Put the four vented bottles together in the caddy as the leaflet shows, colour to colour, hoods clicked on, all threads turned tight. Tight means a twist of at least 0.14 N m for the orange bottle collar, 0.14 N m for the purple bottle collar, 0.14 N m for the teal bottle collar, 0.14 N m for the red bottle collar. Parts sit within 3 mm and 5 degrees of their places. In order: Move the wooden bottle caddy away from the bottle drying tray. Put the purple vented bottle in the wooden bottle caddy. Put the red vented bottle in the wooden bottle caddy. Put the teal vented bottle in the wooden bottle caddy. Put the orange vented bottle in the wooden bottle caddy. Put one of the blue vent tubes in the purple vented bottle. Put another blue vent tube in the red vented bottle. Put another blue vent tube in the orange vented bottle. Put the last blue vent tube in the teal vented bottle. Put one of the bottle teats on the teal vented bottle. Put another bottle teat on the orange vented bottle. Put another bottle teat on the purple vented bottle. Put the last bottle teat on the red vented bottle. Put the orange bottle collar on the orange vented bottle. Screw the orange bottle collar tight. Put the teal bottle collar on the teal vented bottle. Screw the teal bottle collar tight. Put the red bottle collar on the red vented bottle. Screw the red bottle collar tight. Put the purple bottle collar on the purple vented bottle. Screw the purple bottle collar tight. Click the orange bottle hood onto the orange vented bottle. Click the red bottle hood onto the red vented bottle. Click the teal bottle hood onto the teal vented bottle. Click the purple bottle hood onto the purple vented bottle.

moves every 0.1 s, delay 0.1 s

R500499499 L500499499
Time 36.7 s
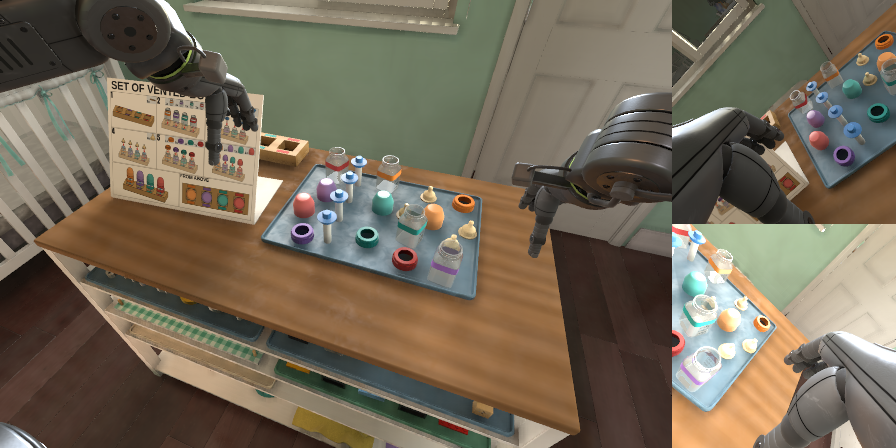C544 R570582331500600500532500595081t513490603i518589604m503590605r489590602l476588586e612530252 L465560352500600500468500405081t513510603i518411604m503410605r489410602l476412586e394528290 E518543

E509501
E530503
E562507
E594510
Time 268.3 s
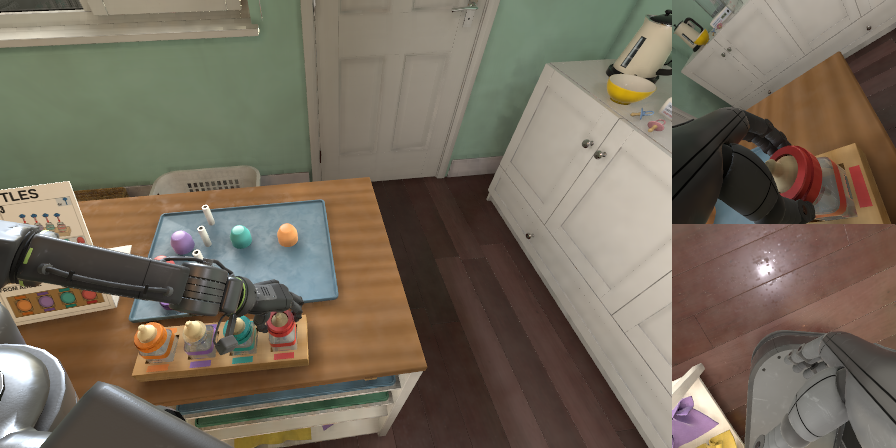C549 R568743234455556570521583448081t513490603i518589604m503590605r489590602l476588586e577626203 L474652318500600500411500454047t513491604i520432605m505432606r491464547l482465543e393565298 E522548

L500498499
L499495499
L500492499
L500491499
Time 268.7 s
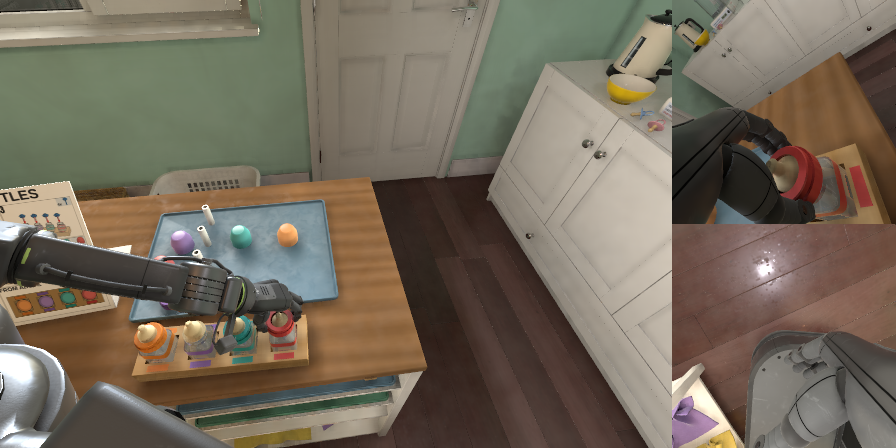C549 R568743233455556570521583448081t513490603i518589604m503590605r489590602l476588586e577626203 L474650318500600500411500455047t513491604i520432605m505432606r491464547l482465543e392564297 E522548

L500492499
L500493499
hold
hold
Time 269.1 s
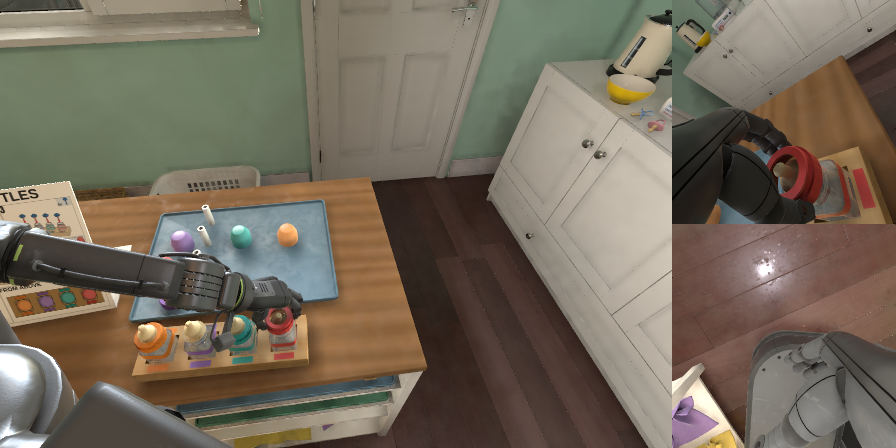C549 R568743233455556570521583448081t513490603i518589604m503590605r489590602l476588586e577626203 L474648318500600500411500454047t513491604i520432605m505432606r491464547l482465543e391563296 E522548

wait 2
L500501499
L501503499
L501505499
L501505499
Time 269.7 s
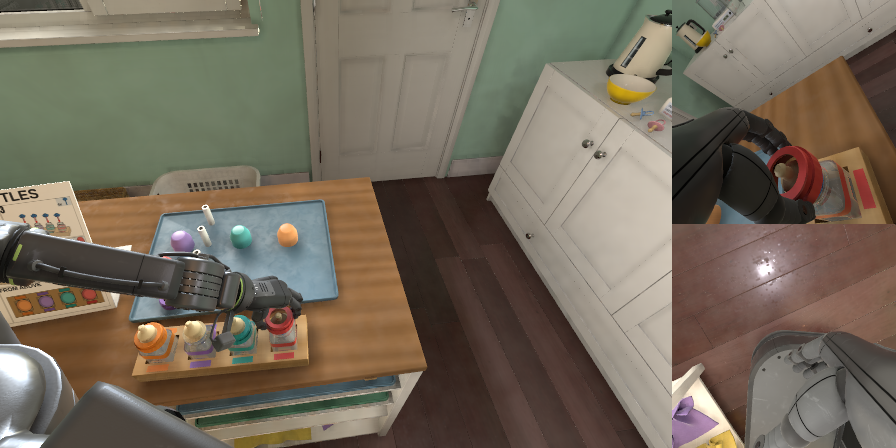C549 R568743233455556570521583448081t513490603i518589604m503590605r489590602l476588586e577626203 L474649318500600500411500454047t513491604i520432605m505432606r491464547l482465543e392564297 E522548

L500504499
L500504499
L500505499
L500505498
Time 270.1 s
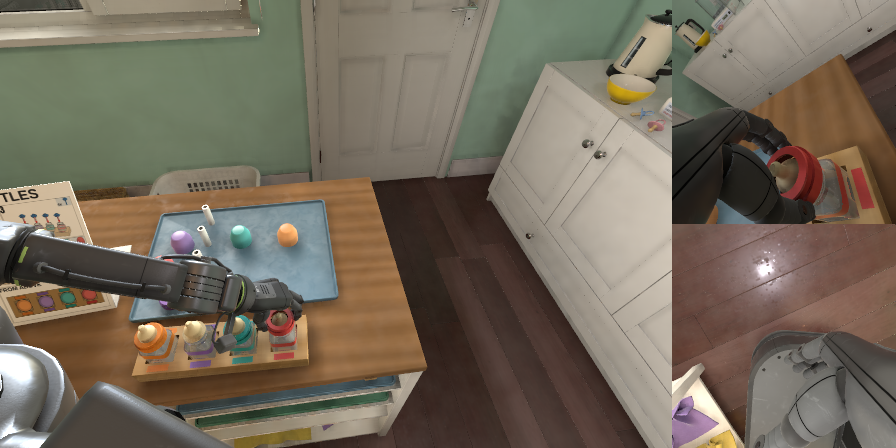C549 R568743233455556570521583448081t513490603i518589604m503590605r489590602l476588586e577626203 L474650318500600500411500455047t513491604i520432605m505432606r491464547l482465543e392565297 E522548

L500505498
L500505498
L500505499
L500504499
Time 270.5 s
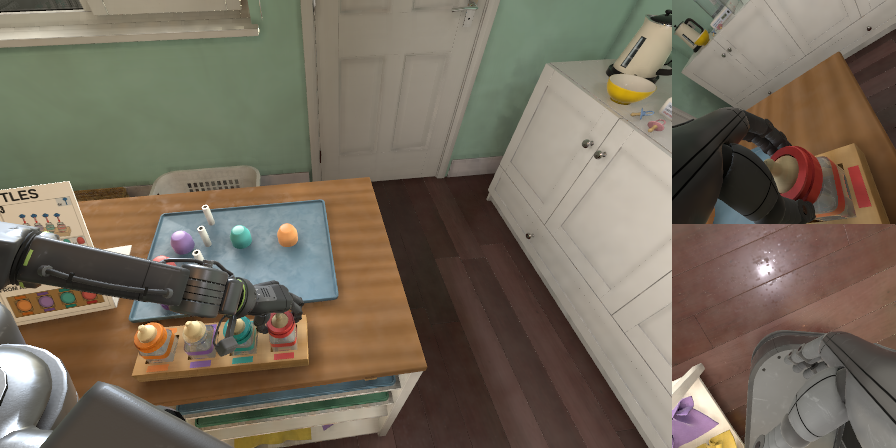C549 R568743233455556570521583448081t513490603i518589604m503590605r489590602l476588586e577626203 L474652318500600500411500455047t513491604i520432605m505432606r491464547l482465543e393566298 E522548

hold
hold
L500500500
hold
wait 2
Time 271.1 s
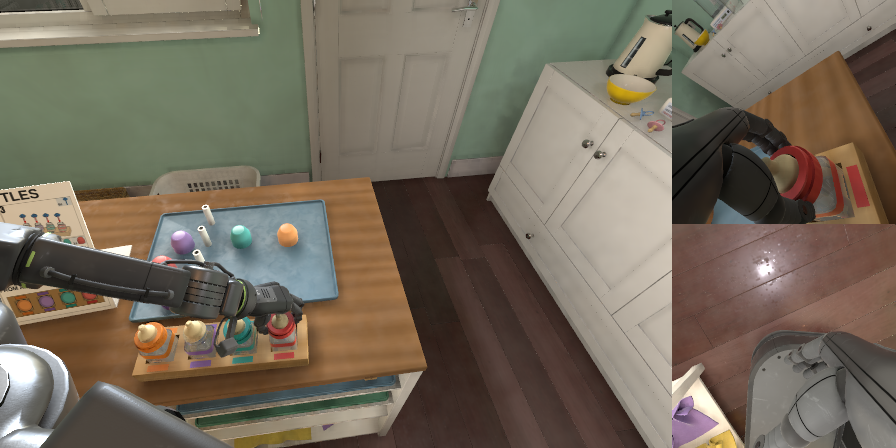C549 R568743234455556570521583448081t513490603i518589604m503590605r489590602l476588586e577626203 L474653318500600500411501454047t513491604i520432605m505432606r491464547l482465543e393566298 E522548

L500500499
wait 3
Le497505495
Le496509492
Le495512489
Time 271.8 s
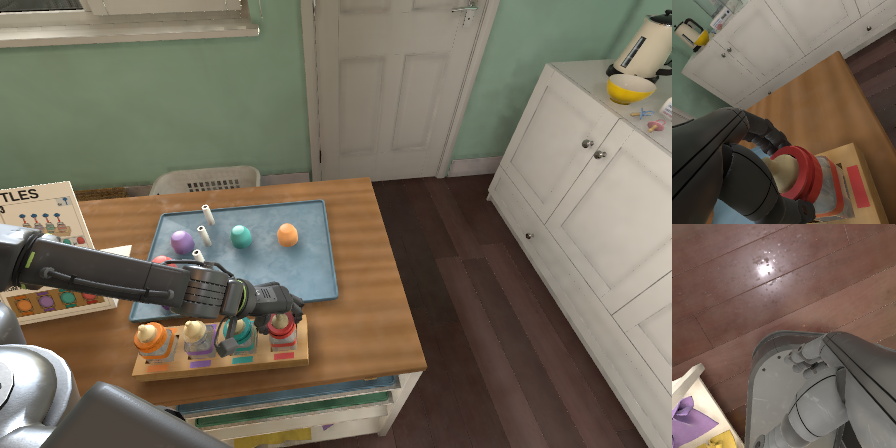C549 R568743233455556570521583448081t513490603i518589604m503590605r489590602l476588586e577626203 L474653318500600500411500455047t513491604i520432605m505432606r491464547l482465543e392567297 E522548

hold
Le496509491
Le496511490
Le496512489
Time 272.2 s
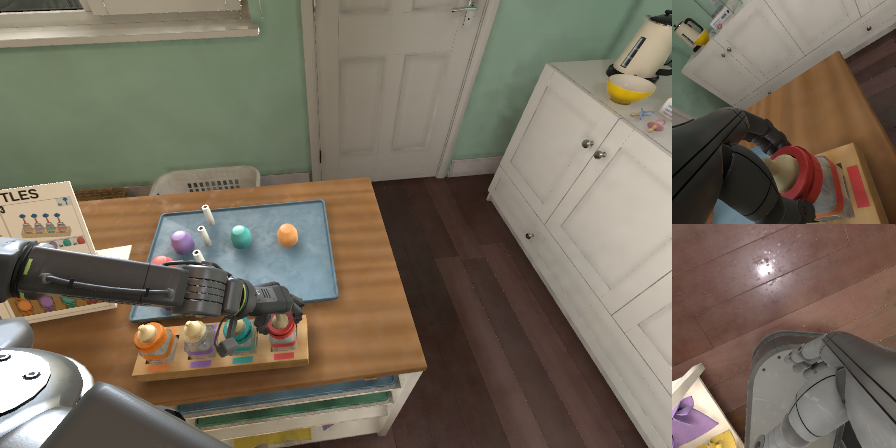C549 R568743234455556570521583448081t513490603i518589604m503590605r489590602l476588586e577626203 L474653318500600500411500455047t513491604i520432605m505432606r491464547l482465543e391570294 E522548

Le496510490
Le497511490
hold
hold
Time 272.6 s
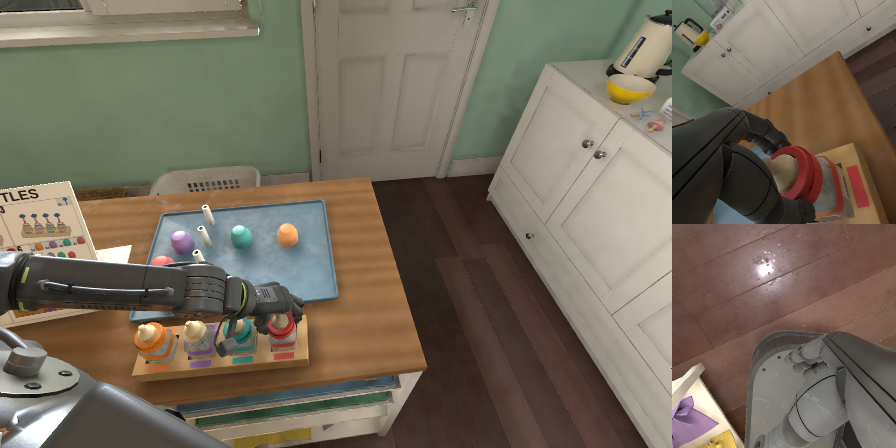C549 R568743234455556570521583448081t513490603i518589604m503590605r489590602l476588586e577626203 L474653318500600500411501455047t513491604i520432605m505432606r491464547l482465543e390573291 E522548

hold
hold
hold
L500501499500509500500t503475495
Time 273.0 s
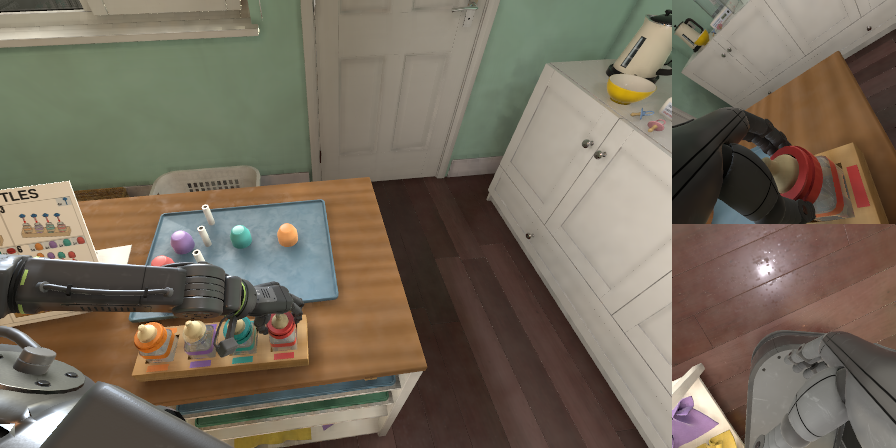C549 R568743234455556570521583448081t513490603i518589604m503590605r489590602l476588586e577626203 L474653318500600500411501455047t513491604i520432605m505432606r491464547l482465543e390574290 E522548

L499501499499529501500
L499502500499549501500
L500501501500563500500
L501500500500569499500
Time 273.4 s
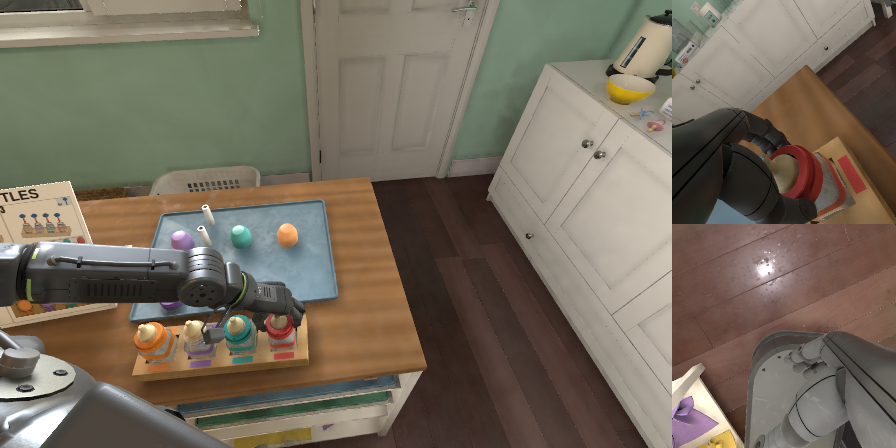C549 R568743234455556570521583448081t513490603i518589604m503590605r489590602l476588586e577626203 L473653318498600500400498497047t515491604i520432605m505432605r491464547l482465543e392573294 E522548

L502500500500572498500
L501501499499573498500t498475496
L501502500499572499500
L501502500499572500500
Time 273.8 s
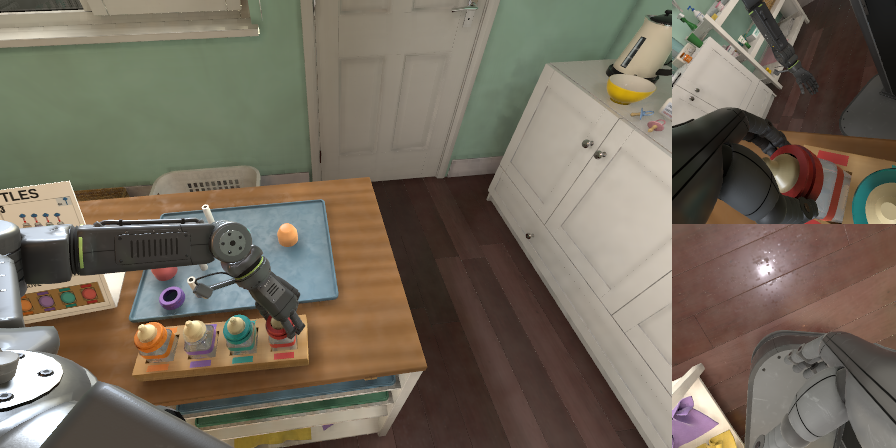C549 R568743234455556570521583448081t513490603i518589604m503590605r489590602l476588586e577626203 L474653318501600501430500572047t515491605i520432605m505432605r491464547l482465543e401580302 E522548

L502501499500572501500
L502501499500572501500
L501501500500572501500
L499501501501571502500
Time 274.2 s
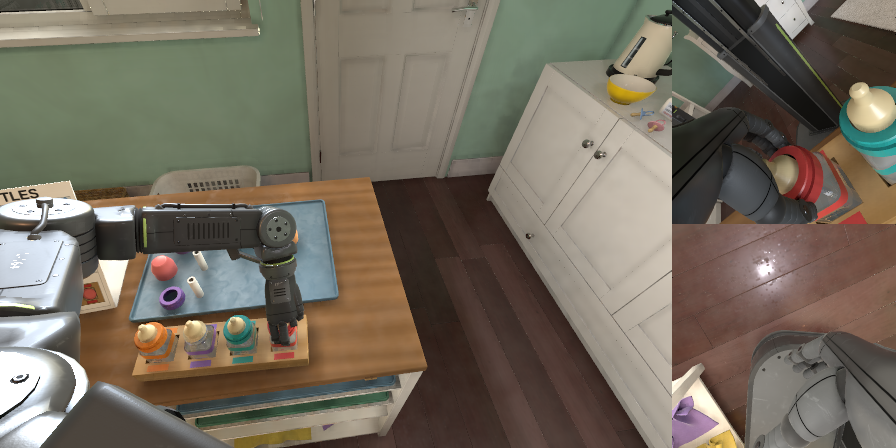C549 R568743234455556570521583448081t513490603i518589604m503590605r489590602l476588586e577626203 L475653317502600500506500600047t515492605i520433605m505433605r491464547l482465543e418577316 E522548

L498501502501571502500
L498501502501571502500
L498500502501571501500t498474495m501510498
L499500501501563501500
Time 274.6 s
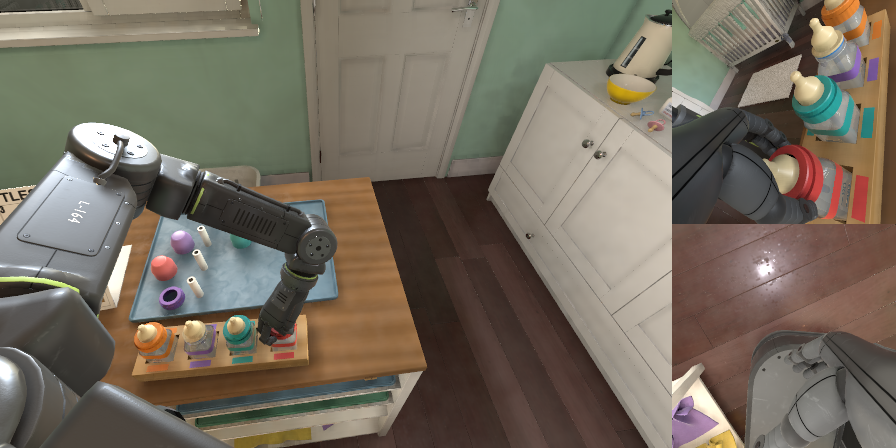C549 R568743234455556570521583448081t513490603i518589604m503590605r489590602l476588586e577626203 L474653317501600500577499564047t514491605i520432605m506432605r491464547l482465543e437564326 E522548

L500500501501542501500
hold
hold
L500500500
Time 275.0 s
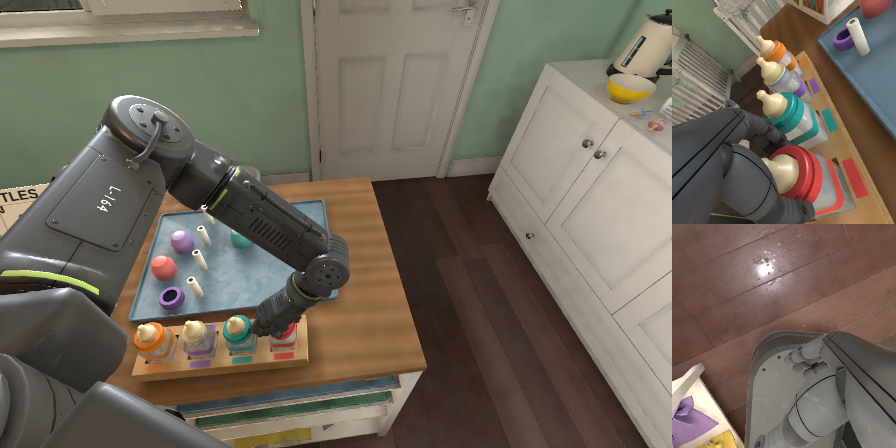C549 R568743233455556570521583448081t513490603i518589604m503590605r489590602l476588586e577626203 L474653318500600500595500533047t512491605i520432605m506431605r491464547l482465543e444560328 E522548

hold
L500500499500500500500t501479497i498513498m500511498
Lt501491499i499505499m500505499
L500499500t500501500i500499500m500499500
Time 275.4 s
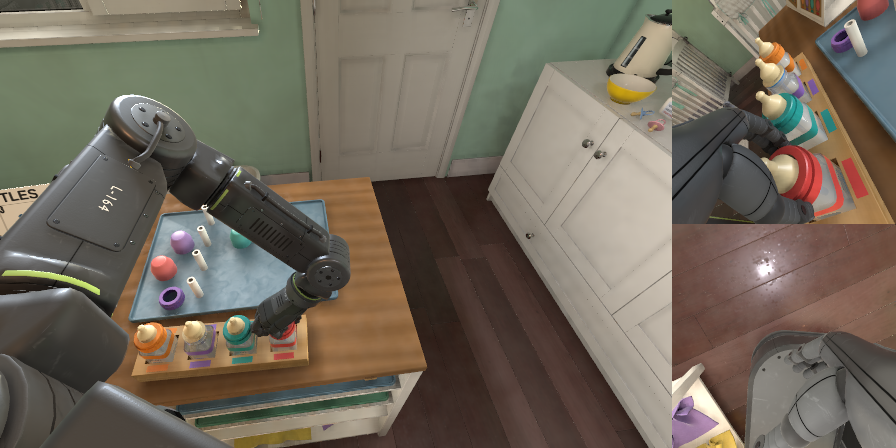C549 R568743233455556570521583448081t513490603i518589604m503590605r489590602l476588586e577626202 L474653317499600500595501532047t512491605i520431605m506431605r491464547l482465543e444560328 E522548

L500499500501501499500t500501500i500499500e503495501
Lt500501500i500498500m500498500e502497500
Lt500502500i500498500m500498500
Lt500504500i500496500m500496500
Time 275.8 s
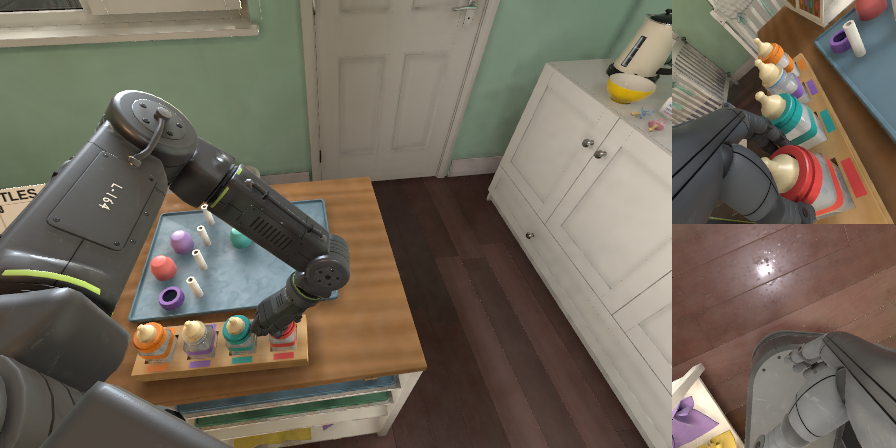C549 R568743233455556570521583448081t513490603i518589604m503590605r489590602l476588586e577626202 L474653318500600500595500532052t512493605i521429605m506428605r491464547l482465543e445559328 E522548

Lt500503500
L500500499500498500500i500498500
L499500499500480500500i500501500m500501500r500502502l500501503e498496500
L499499499500457499500r500501502e489496499
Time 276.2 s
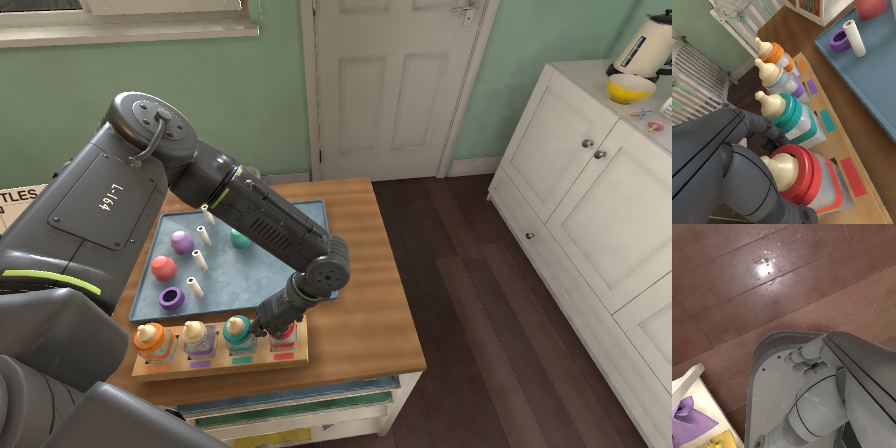C549 R568744233455556570521583448081t513490603i518589604m503590605r489590602l476588586e577626203 L474653317500600500593500537058t512496605i521426605m506425605r491464548l482465543e444559328 E522548

L499499499500439499500t500499500i499501500m499501500r500502505l501502505
L499498500499430499500r500500504l500501503
L499498500499427499500r500500503l500500502
L499499500499426499500r500500502l500500501
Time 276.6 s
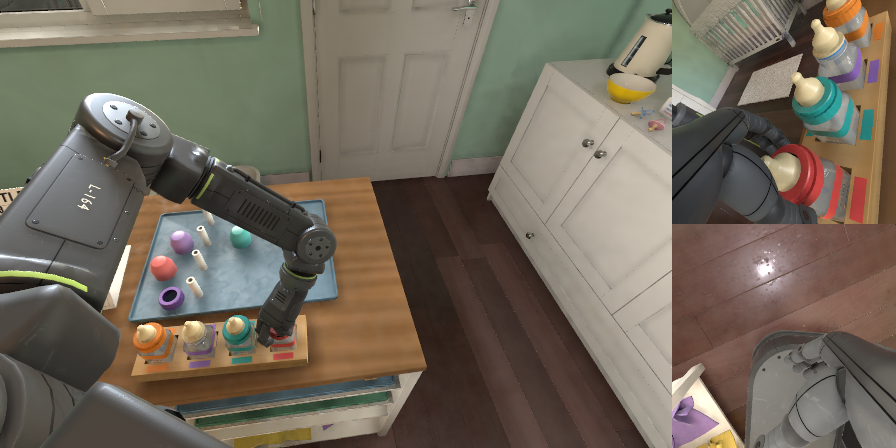C549 R568743233455556570521583448081t513490603i518589604m503590605r489590602l476588586e577626202 L474653317501600501543499590056t512495605i520427605m505426605r492465552l482467548e433560326 E522548

L499499500499426499500l500500501e440515475
L499499500499425499500r500500502l500500501
L498499500499425499500l500500501
L498499500499425499500r500500501
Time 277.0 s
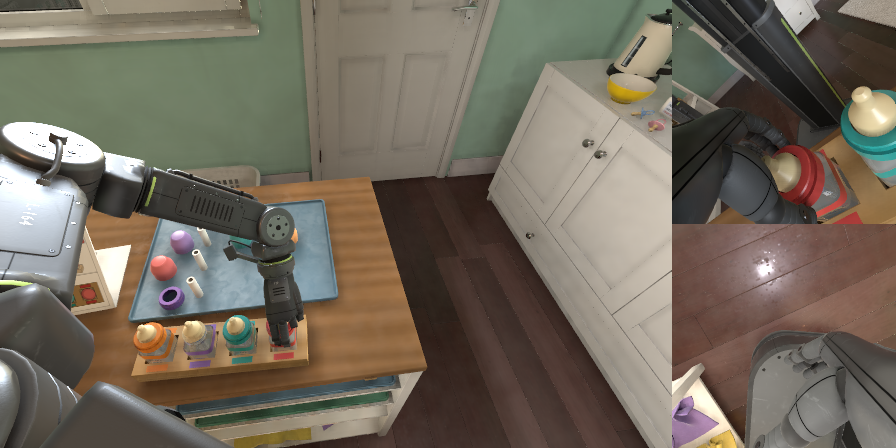C549 R568743233455556570521583448081t513490603i518589604m503590605r489590602l476588586e578626202 L474653317500600501460499592056t512495605i520427605m505426605r492466554l482467549e414563317 E522548

L498499500499426499500r500501501
L499499499499426499500l501500501e454500460
L499499499500434499500
L500498499500444498500
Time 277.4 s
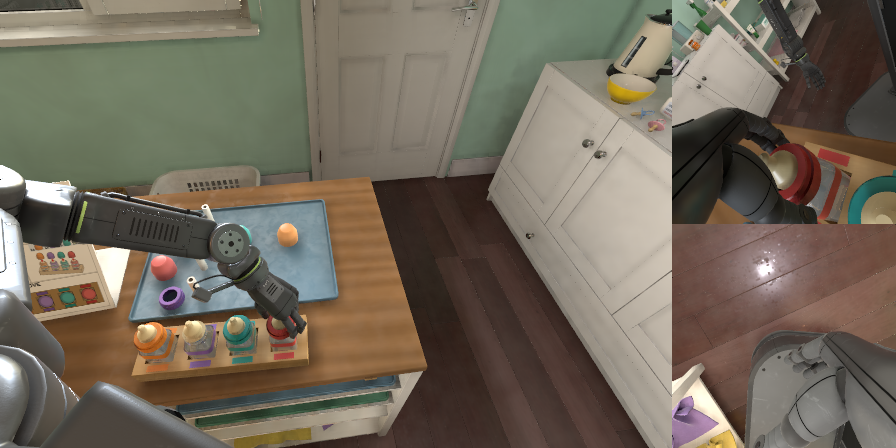C549 R568743233455556570521583448081t513490603i518589604m503590605r489590602l476588586e577626202 L473653318498600500405498531056t512495605i520427605m505426605r492466556l482467550e399564305 E522548

L502498498500452498500e480503477
L503498497500456498500
L502498497500456498500l500501500e483517474
L501497498501455498500
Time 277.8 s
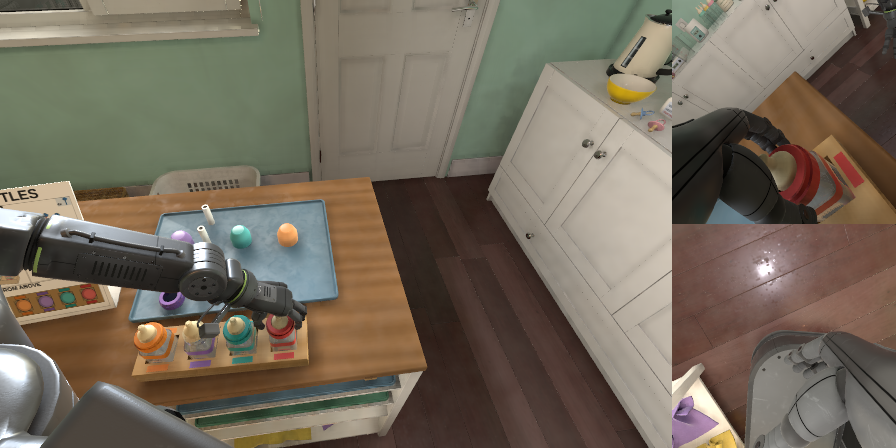C549 R568743233455556570521583448081t513490603i518589604m503590605r489590602l476588586e577626202 L474653317499600499403499478056t512495605i520427605m505426605r492467556l482467550e393566298 E522548

L500498500501452499500e491519482
L500498502502443499500
L501498502502440499500
L501496502503454498500
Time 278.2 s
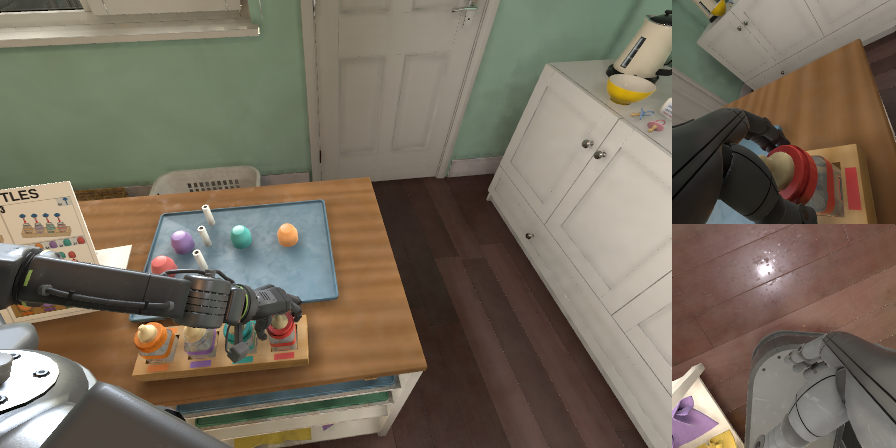C549 R568743234455556570521583448081t513490603i518589604m503590605r489590602l476588586e577626203 L474653317499600498433498426056t512495605i520427605m505426605r492467556l482468550e392573294 E522548

hold
L500498500502490500500
hold
hold
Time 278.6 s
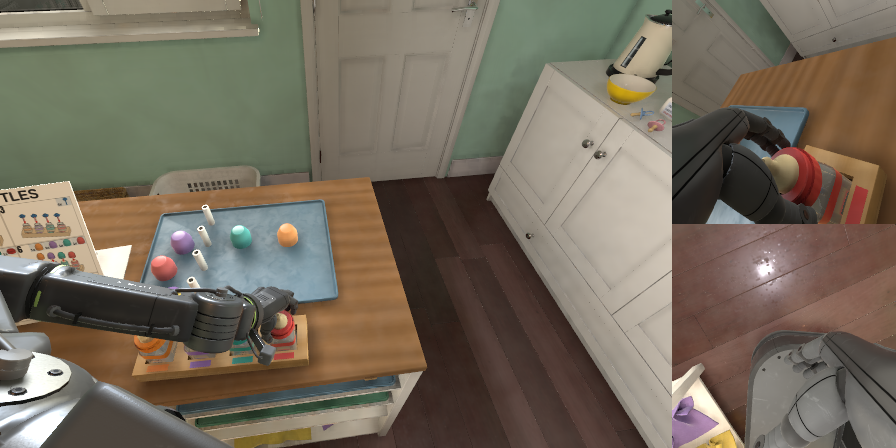C549 R568743233455556570521583448081t513490603i518589604m503590605r489590602l476588586e577626203 L474653318501600500451501413056t512495605i520427605m505426605r492467556l482468550e393577294 E522548

hold
Li500501500
Lt500494500i500506500m500506500
Lt500489500i500512500m500512500
Lt500489500m500512500
Lt501495500i500501500m500501499
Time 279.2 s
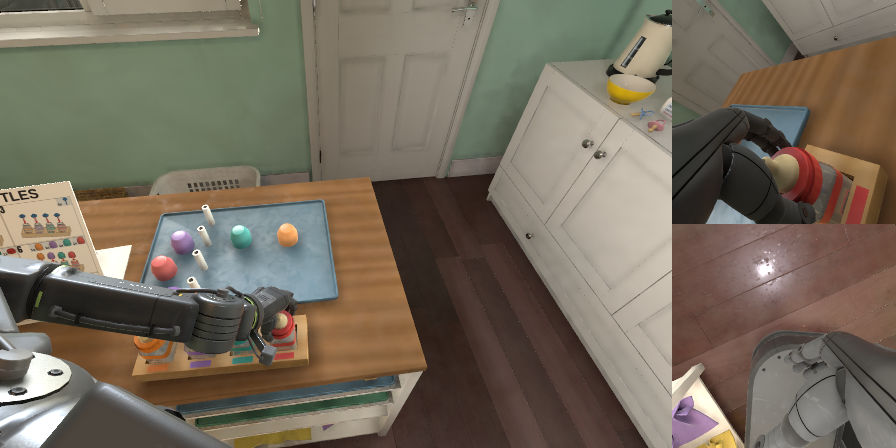C549 R568743233455556570521583448081t513490603i518589604m503590605r489590602l476588586e577626203 L474653318501600501451501413048t512493605i520432605m505431606r492467556l482468550e393577294 E522548

L500501499t501484498i499503499m500503498r500500498l500499498
Lt502475496i499508499m500508497l501500498
L500502499t502475496i499511499m500510498r500500497l501500498
L500502499t502475495i499514498m500514497l501500498
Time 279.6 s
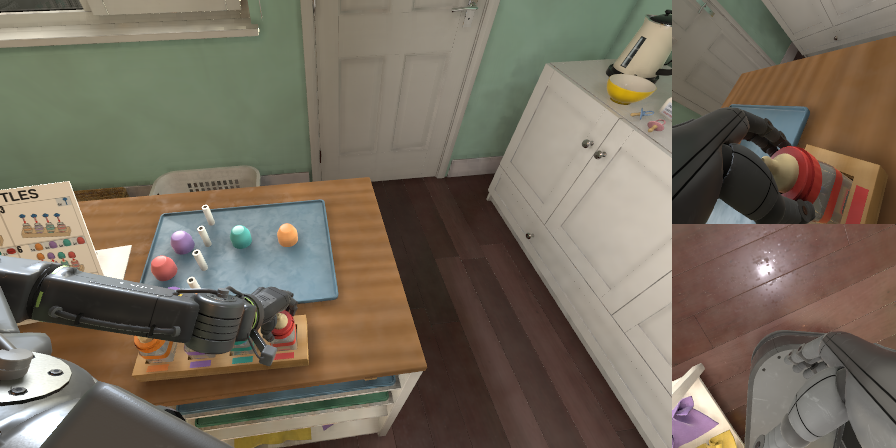C549 R568743234455556570521583448081t513490603i518589604m503590605r489590602l476588586e577626203 L474653318501600501451501413047t513490604i520431605m505430605r492467553l483467548e393577295 E522548

Lr500500498
L500502499r500500498l500500498
Lr500500498l500500498
hold
L500502499500514500500r500500498l500500498
L500502499499535500500
L499502499499553501500
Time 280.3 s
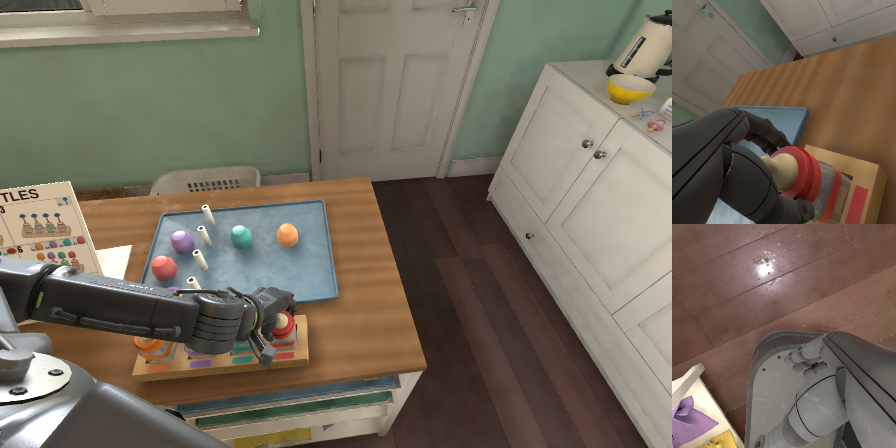C549 R568743234455556570521583448081t513490603i518589604m503590605r489590602l476588586e577626203 L474653318500600501444501417046t513491604i520432605m505431605r492467550l482467545e392575294 E522548

L499501498499562500500r500499499l500499499
L499501500498560498500
L499501501495556497500
L499501502500563498500
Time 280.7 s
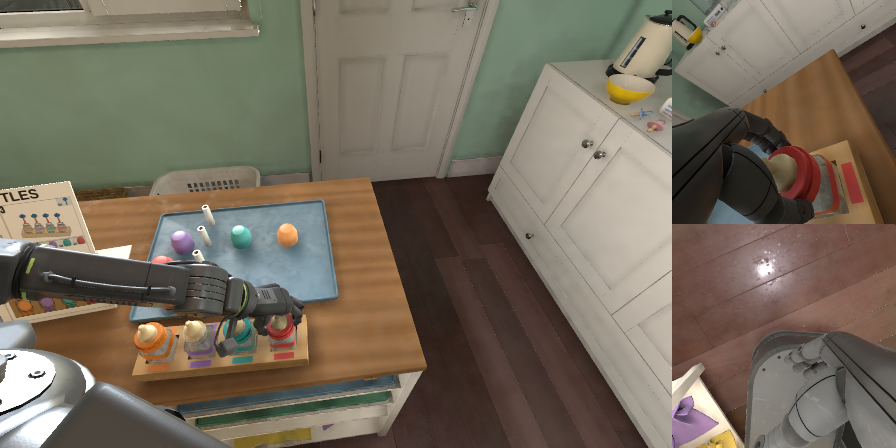C549 R568744234455556570521583448081t513490603i518589604m503590605r489590602l476588586e577627203 L473653317498600498404498471046t512490604i520432605m505431605r492466549l482466543e392568297 E522548

L500501502503570497500m500513498r500499499l500499499
L501501501503573496500
L501501500501571497500
L501502500500569498500t499475495r499499499
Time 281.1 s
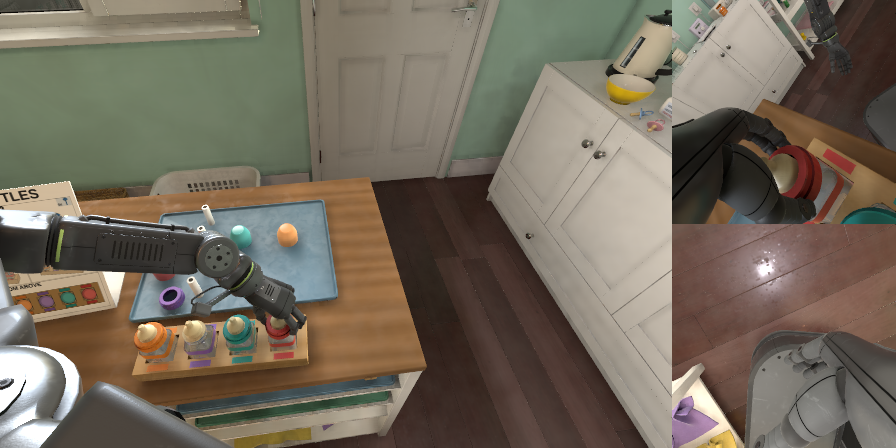C549 R568744234455556570521583448081t513490603i518589604m503590605r489590602l476588586e577627203 L473653318499600501411499546046t514490604i520431605m505431605r492465548l482465543e399571305 E522548

L501502500499568500500
L501502500500567501500
L502501499500567501500
L501501499500567501500
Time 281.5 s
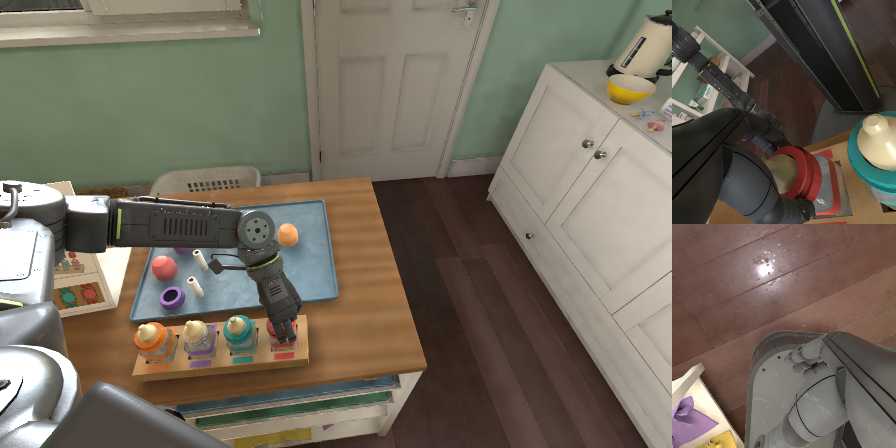C549 R568743234455556570521583448081t513490603i518589604m503590605r489590602l476588586e577626203 L474654318501600501470500595046t513490604i520432605m505431605r491465547l482465542e412575314 E522548

L502501499500567501500
L501501499501567501500
L500501500501567501500
L499501500501567502500
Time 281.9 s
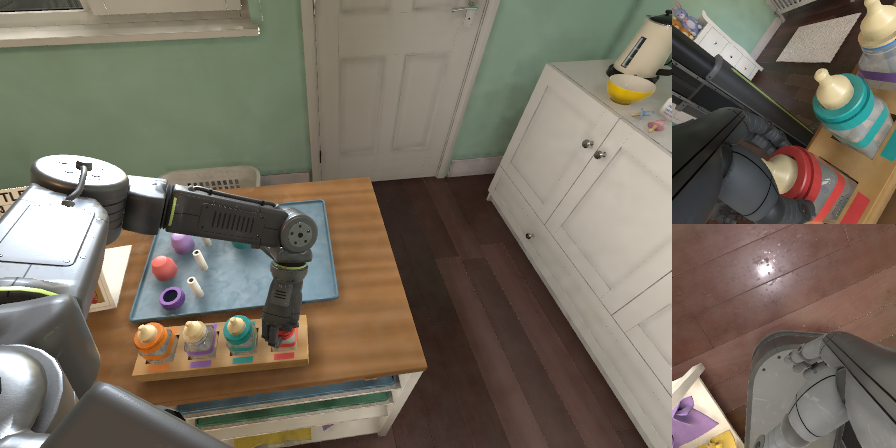C549 R568743233455556570521583448081t513490603i518589604m503590605r489590602l476588586e577626203 L474654317502600500545499589047t514491604i520432605m505431605r491465547l482465542e429568323 E522548

L499501500501567502500
L499500500501554501500
L500500500501533501500
hold
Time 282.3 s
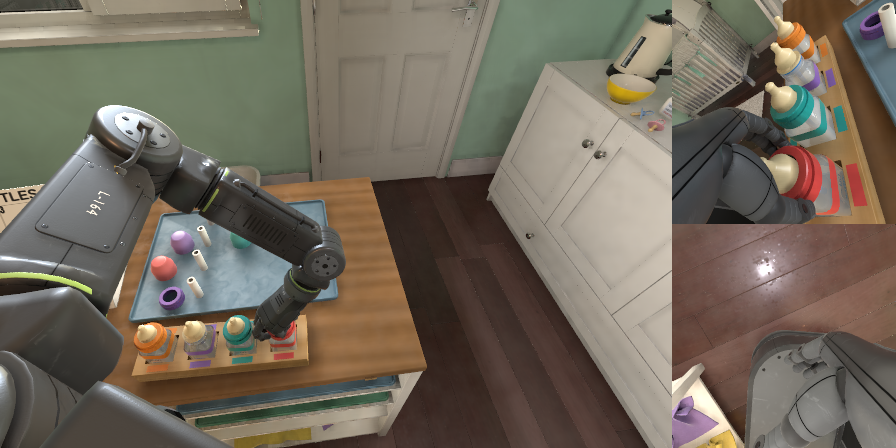C549 R568743233455556570521583448081t513490603i518589604m503590605r489590602l476588586e577626203 L473654318501600500592499540047t513490604i520432605m505431605r491465547l482465542e442561327 E522548

hold
hold
L500500499t499476496m500512498r500499500
Lt499488499i499506500m500506499
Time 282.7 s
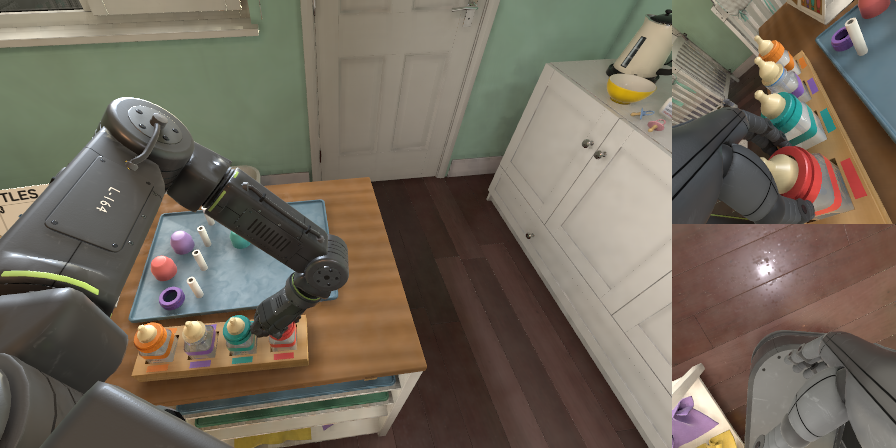C549 R568743233455556570521583448081t513490603i518589604m503590605r489590602l476588586e577626202 L474654318500600501594499533047t513490604i520432605m505431605r491465547l482465542e443560328 E522548

Lt501500500i500499500m500501500r500501500e504496501
Lt501501500m500499500r500501500
Lt500501500i500498500m500498500
Lt500502500i500498500m500498500
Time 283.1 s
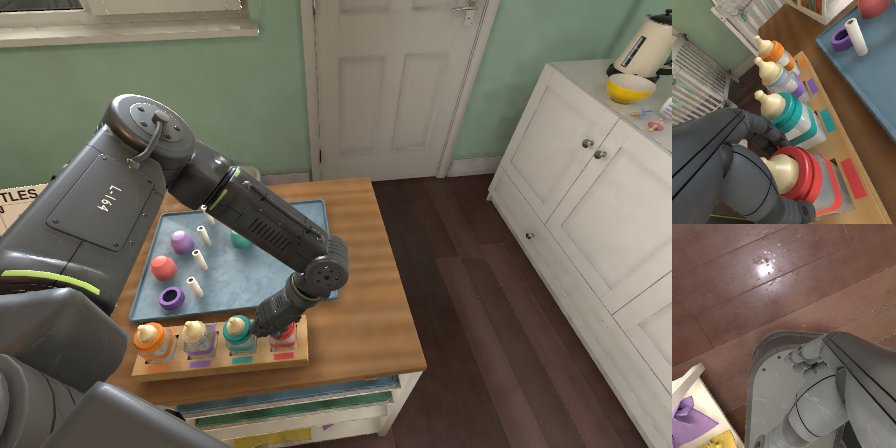C549 R568743233455556570521583448081t513490603i518589604m503590605r489590602l476588586e577626202 L474653318500600501594499533050t513492604i520430605m505429605r491465547l482465542e444559328 E522548

Lt500503500i500497500m500497500
Lt500503500i500497500m500497500
Lt500503500i500498500m500498500r500500501l500500501
L499500499499485500500t500501500m500501500r500502503l500502504e500496500
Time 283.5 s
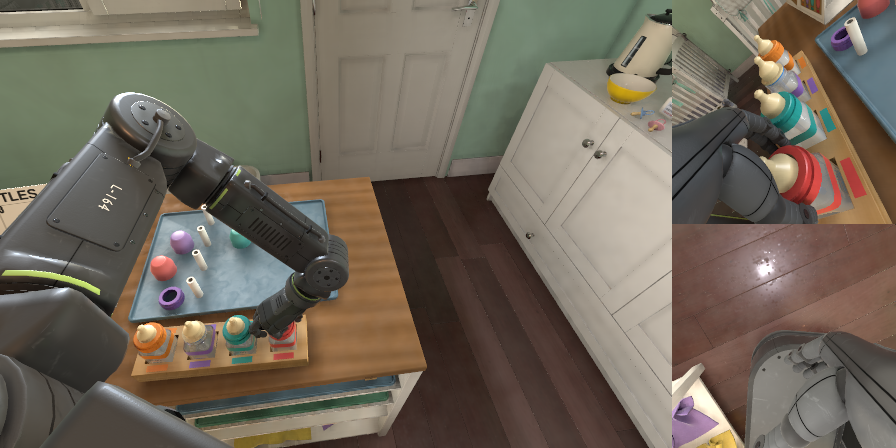C549 R568743233455556570521583448081t513490603i518589604m503590605r489590602l476588586e577626202 L474653318501600501594499533057t513495604i520426605m506426605r491465547l482465543e444559328 E522548

L499500499499462500500m500501500r500501505l500501503e490497499
L499499499499442500500t500499500l501501505
L499499499499431500500r500500502
L499498500499427500500r500500502l501501503
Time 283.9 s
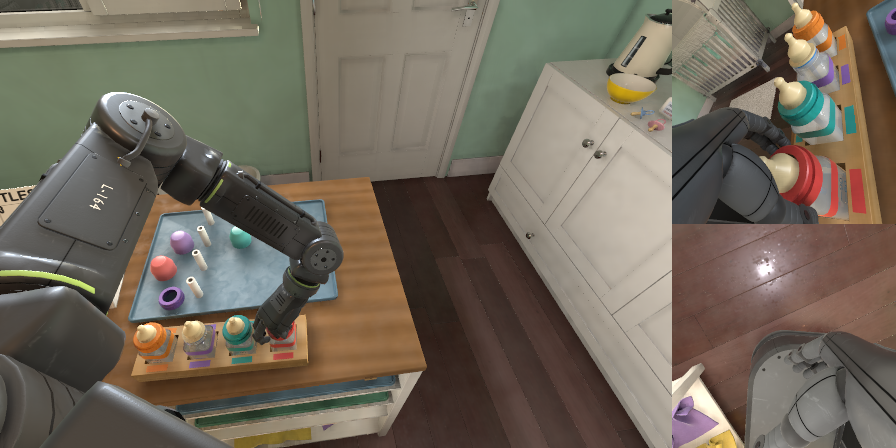C549 R568743233455556570521583448081t513490603i518589604m503590605r489590602l476588586e577626202 L473653317500600500564500577056t513495604i520426605m506427605r491466552l482467548e438560327 E522548

L498499500500426500500
L499499500500426500500r500500502l500500501e442514476
L499499499499426499500r500500502l500500501
L499499500499425499500
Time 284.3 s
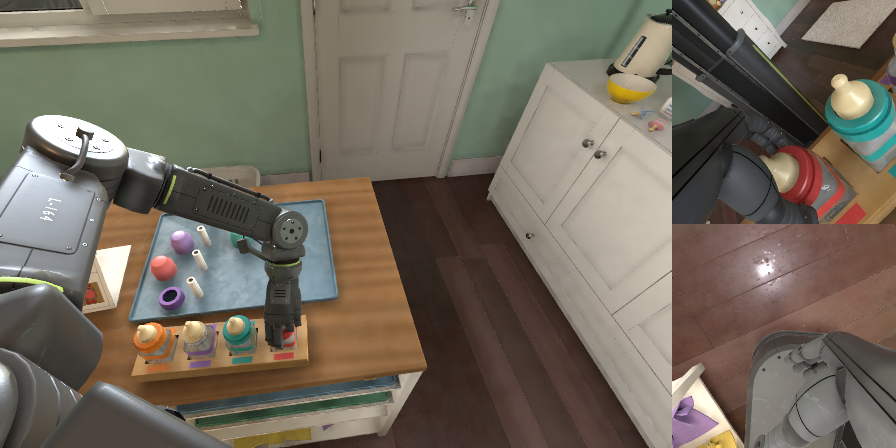C549 R568743233455556570521583448081t513490603i518589604m503590605r489590602l476588586e577626202 L474654317500600500484500599056t513495604i520426605m506427605r491466554l482467549e420564320 E522548

L498499500500425499500
L499499500500425500500
L499499499500426499500
L499499499500432499500e464499466
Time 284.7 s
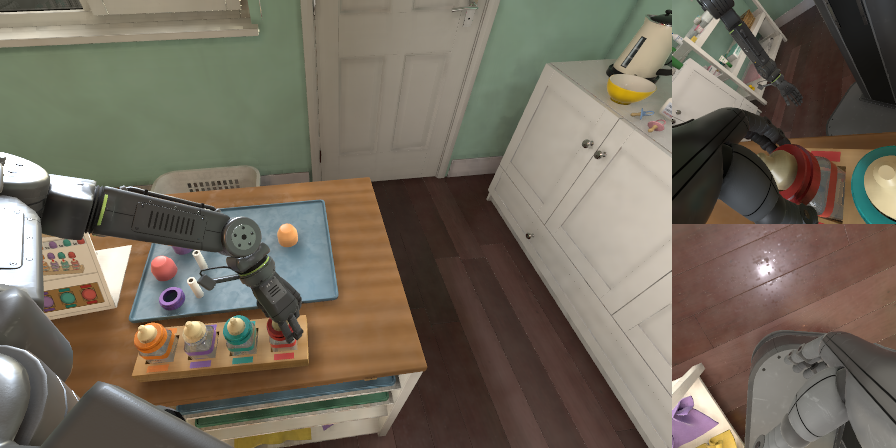C549 R568744233455556570521583448081t513490603i518589604m503590605r489590602l476588586e577627203 L473654318498600500414498551056t513495604i520426605m506426605r491466555l482467550e403564309 E522548

L500498499500442498500
L501497498500451498500e478505474
L502497497500456498500
L502498497500456498500e483517474
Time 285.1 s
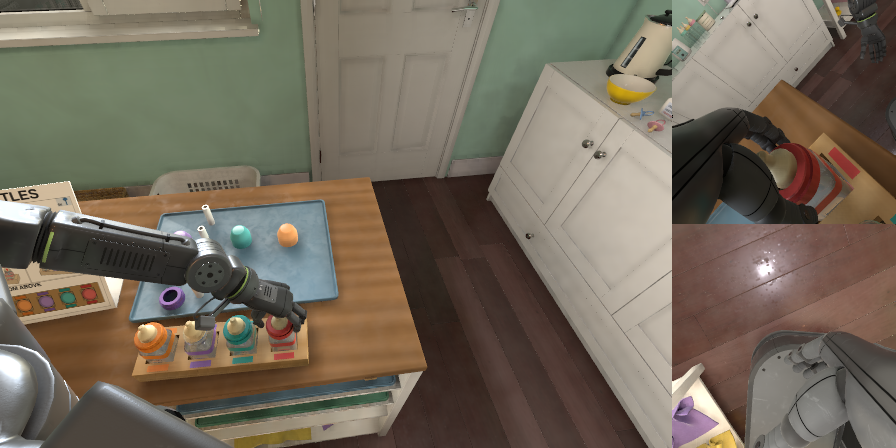C549 R568744233455556570521583448081t513490603i518589604m503590605r489590602l476588586e577627203 L473654317498600499400498491056t513495604i520426605m506426605r491466555l482467550e394565300 E522548

L502498499501455498500
L500498500502453499500
L500497501502445499500e498522488
L501497502502438499500
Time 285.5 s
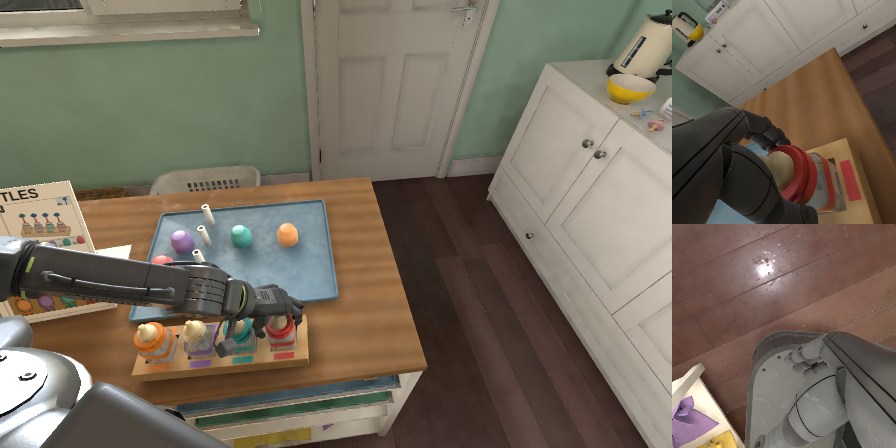C549 R568743234455556570521583448081t513490603i518589604m503590605r489590602l476588586e578626203 L473654317499600498419497441056t513495604i520426605m506426605r491466555l482467550e391571294 E522548

L502497502503450499500
L501497501503470499500
hold
hold
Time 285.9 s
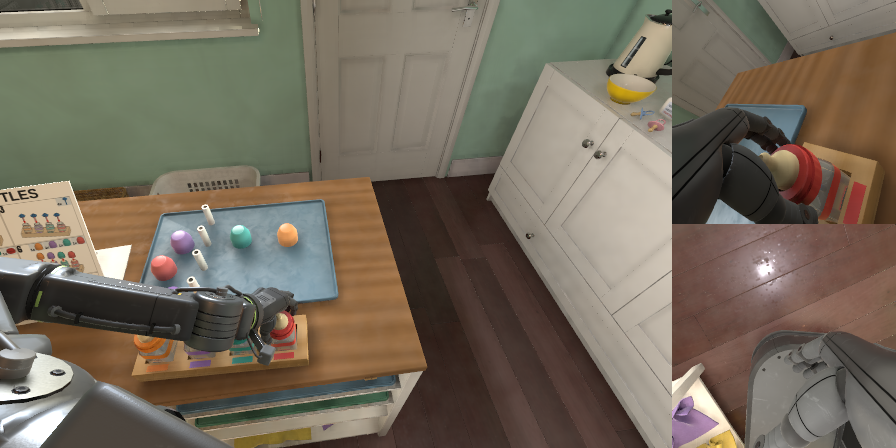C549 R568743233455556570521583448081t513490603i518589604m503590605r489590602l476588586e577626203 L473653318500600499452500412056t513495604i520426605m506426605r491466555l482467550e393577294 E522548

hold
hold
Lt500495500i500506500m500505500
Lt500489500i500512500m500511500
Lt500488500i500512500m500512500
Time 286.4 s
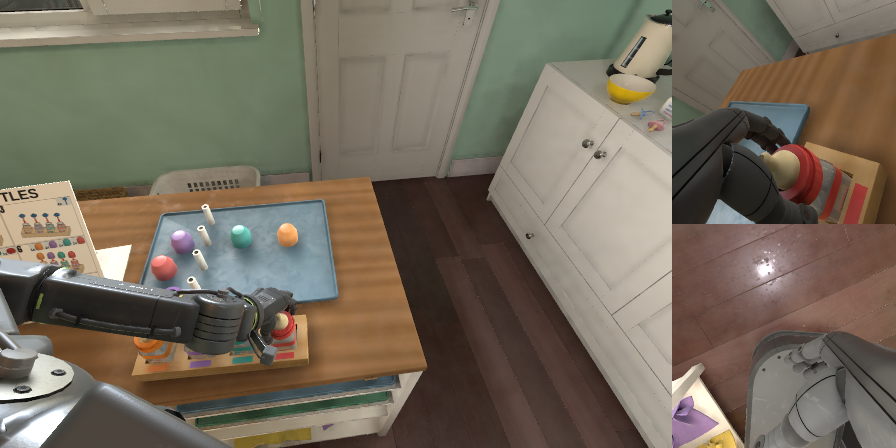C549 R568743233455556570521583448081t513490603i518589604m503590605r489590602l476588586e577626203 L473653318500600500452500412051t513493605i520429605m506429605r491466555l482467550e393578294 E522548

Lt500494500i499501500m500501500
L500501499t501484498i498504499m499503498r500500498l500500498
L500502499t501474496i498508499m499508497l501500498
L500503499i499511499m500510497r500500497
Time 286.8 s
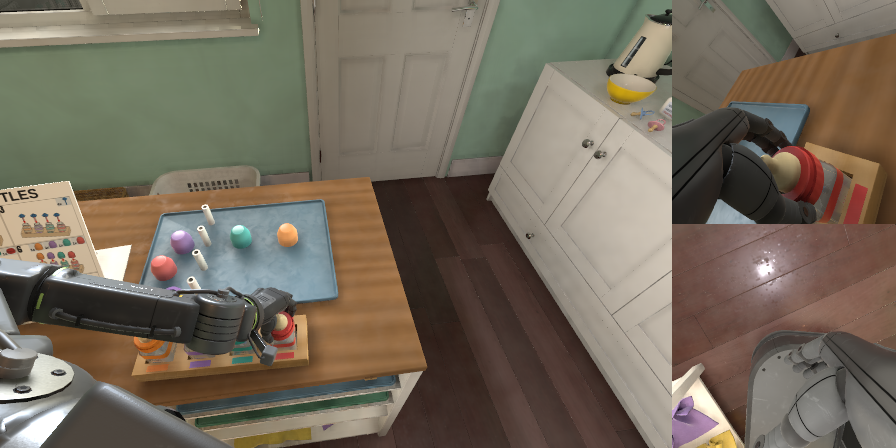C549 R568743233455556570521583448081t513490603i518589604m503590605r489590602l476588586e577626203 L473653318500600500452500412048t513491604i520430605m505430605r492466554l482467549e393578294 E522548

L500504499t501475495i499514498m500513497l501500498
Lr500500498
Lr500500498l500500498
Lr500500498l500500498
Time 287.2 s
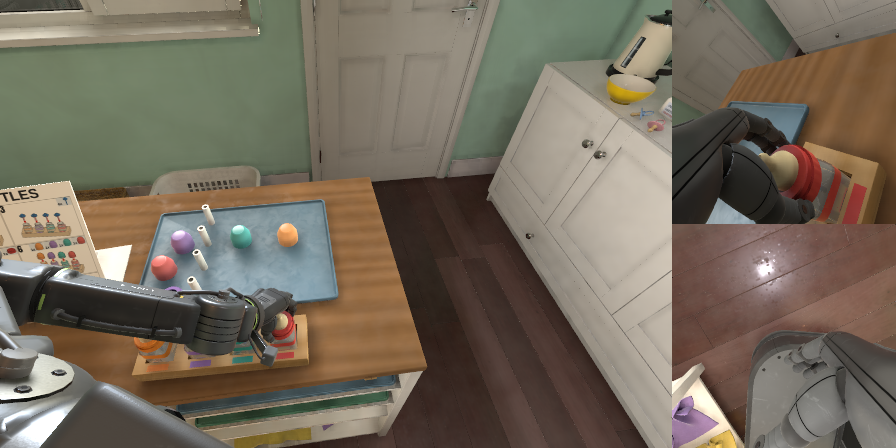C549 R568743234455556570521583448081t513490603i518589604m503590605r489590602l476588586e577626203 L474654318500600500452500412047t513490604i520431605m505431605r492467551l482467546e393578294 E522548

hold
L500503500500510500500i499513499m500512498r500500498l500499498
L500503499500530500500
L499503499499549500500
L498503499499560500500r500499499l500499499
